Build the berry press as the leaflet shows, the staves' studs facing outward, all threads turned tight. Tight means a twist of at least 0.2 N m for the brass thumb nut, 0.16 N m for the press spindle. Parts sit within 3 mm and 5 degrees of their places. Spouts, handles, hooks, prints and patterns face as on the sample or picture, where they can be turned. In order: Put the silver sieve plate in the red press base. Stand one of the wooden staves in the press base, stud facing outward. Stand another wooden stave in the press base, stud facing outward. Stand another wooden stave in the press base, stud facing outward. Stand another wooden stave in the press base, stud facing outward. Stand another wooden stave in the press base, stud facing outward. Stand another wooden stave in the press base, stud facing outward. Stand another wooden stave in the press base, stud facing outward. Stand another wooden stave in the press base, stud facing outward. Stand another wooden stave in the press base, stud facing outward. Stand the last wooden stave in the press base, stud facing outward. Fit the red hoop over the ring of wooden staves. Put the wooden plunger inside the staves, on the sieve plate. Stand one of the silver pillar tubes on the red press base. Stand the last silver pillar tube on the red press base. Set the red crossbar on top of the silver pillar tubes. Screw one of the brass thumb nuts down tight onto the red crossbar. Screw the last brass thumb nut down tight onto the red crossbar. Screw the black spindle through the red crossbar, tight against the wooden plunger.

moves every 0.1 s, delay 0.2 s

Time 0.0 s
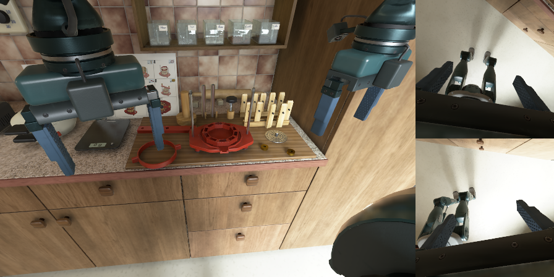C537 R561552329500600500590501543110e616508278 L468548304500600500591500542110e405502263 E475537

hold
R500497500 L500497500
R500490500e500491500 L500490500e500491500
R500483500e500483500 L500483500e500482500
R500482500e501480500 L500482500e500480500
R500487500e500486500 L500488500e499486501
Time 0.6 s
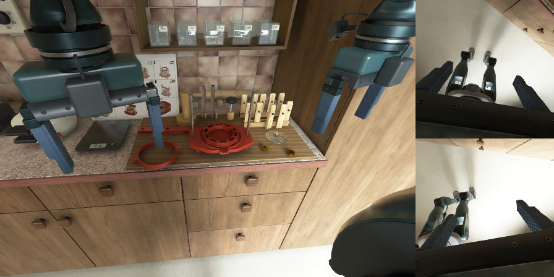C537 R561551329500600500590501543110e616507278 L468548304500600500591500542110e405502263 E475537

L500495500
L500499500
hold
hold
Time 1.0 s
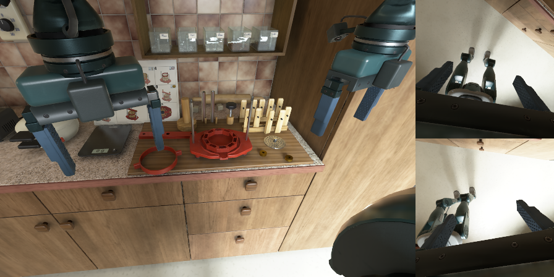C537 R561552329499600500590501543110e616508278 L468549304500600500591500542110e405502263 E475537

hold
L491500493500497500500
L481500484500493500500
L470499476500490500500
L464499471500488500500
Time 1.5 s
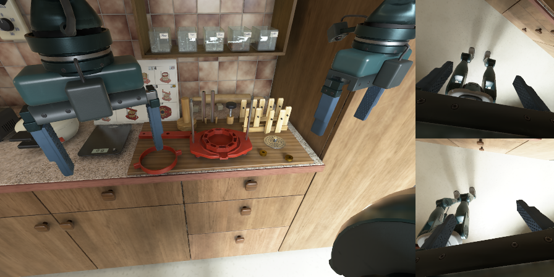C537 R561552329499600499590501543110e615508278 L465548302500600500590500544110e401502260 E475537

L461499469500486500500e467502461
L460500468500486500500e469503458
L460500467499486500500e471507457
L460500467499486500500e474511456
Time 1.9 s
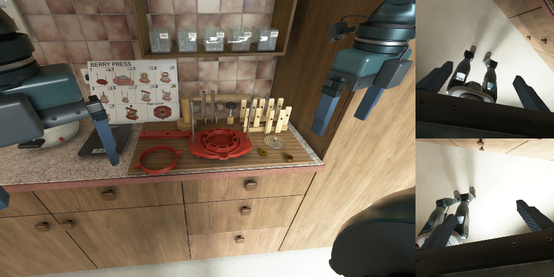C537 R561552329499600499590501543110e616508278 L450548290500600501580499560110e388503245 E475537

L460499468499486500500e476514455
L460499468499486500500e479516454
L460500468499486501500e482519453
L460500468499486501500e485522453
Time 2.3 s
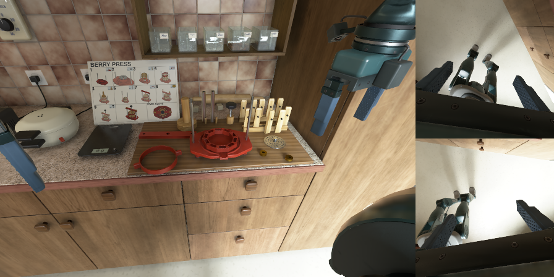C537 R561552329499600499590501543110e616508278 L433548277501600500566499575110e377509225 E475537

L462499469500487501500e489523456
L464499471500488501500e492523459
L471500477499490500500
L480500484499493500500
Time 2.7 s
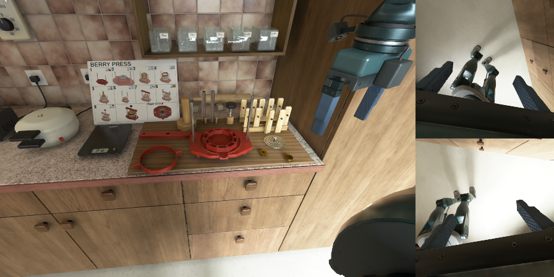C537 R561551329499600500590501543110e616508278 L417548264500600501550499587110e372519206 E475537

L490500492
L497500497500499501500
hold
hold
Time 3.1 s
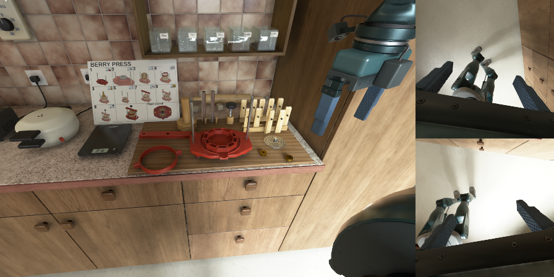C537 R561551329499600500590501543110e616508278 L410548258500600500543500590110e371523200 E475537

hold
hold
R499502502501499501500
R497503505502499503500
R496505508503498504500e502504500
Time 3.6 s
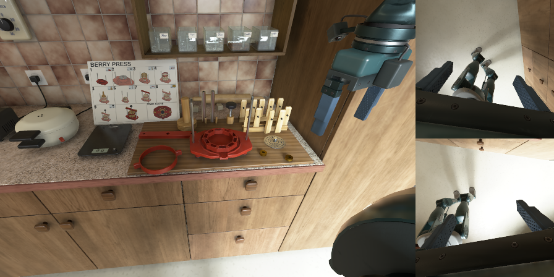C537 R561552329499600500590501543110e616508278 L410548258500600500542500591110e371523201 E475537

R495506511504497505500e502504500
R493507513505496506500e503506501
R491507516507495508500e505511502
R490508519508494509500e505513503
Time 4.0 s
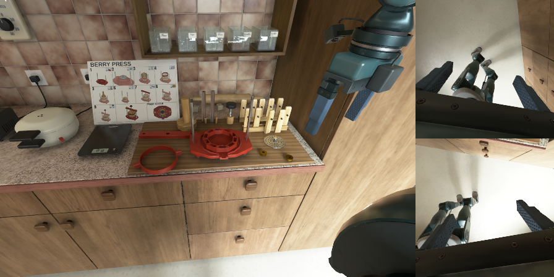C537 R559554334492600505588505547110e617510278 L410548258500600500542500591110e371523201 E475537

R488509521509493510500e505514503
R486509524511493511500e505515503
R483508526513492511500e505516504
R481507527514491511500e505517506
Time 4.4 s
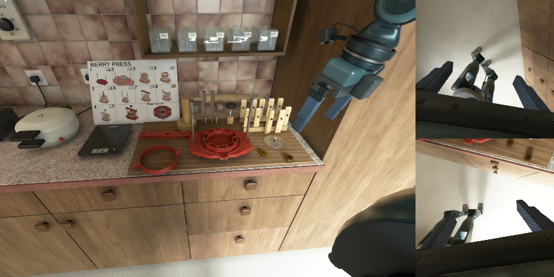C537 R554558342477596517582510556110e619516280 L410548258500600500542500591110e371523201 E475537

R479506528516490512500
R477504529518489512500
R474502529519489512500
R471499529521488512500e501522511
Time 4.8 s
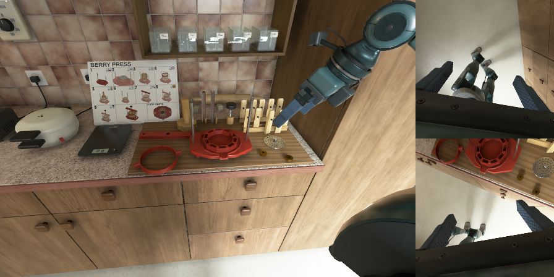C537 R545561354458585532571509570110e621524283 L410549258500600500542500591110e371523200 E475537

R468496528523488512500e500522512
R465493525525487512500e499522513
R463490522527487511500e497521515
R462486519529487511500e496520516
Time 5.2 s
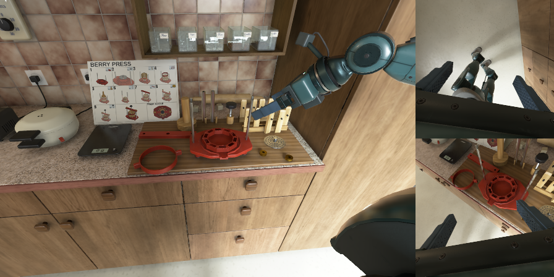C537 R532559365437562547557495582110e621533288 L410548258500600500542500591110e371523200 E475537

R461483516530488510500e493520518
R462479513533490509500
R466479510532492508500
R473482506529494506500
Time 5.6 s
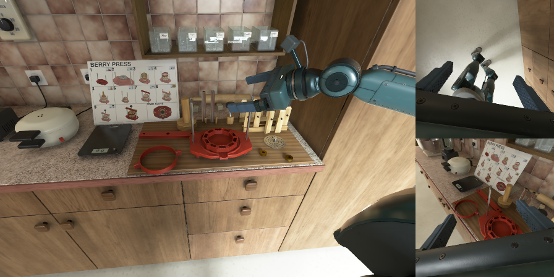C537 R515552372422529555545465582110e618542296 L410548258500600500542500591110e371523201 E475537

R480485503525495504500
R483488498522494503500e493508511
R483490494521493502500
R482493489521491502500
